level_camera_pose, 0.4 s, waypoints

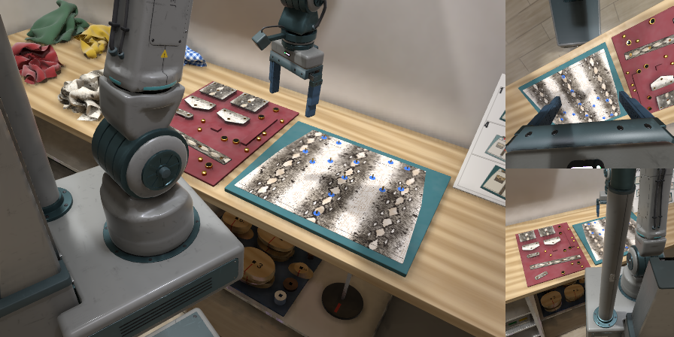R 101 452 811, 0 100 0, -58 0 81, 110. Base. Camera 712, 2 62 78, 100 -4 0
R525613453500600500442500581110 B500500500

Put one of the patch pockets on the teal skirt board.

B503500575
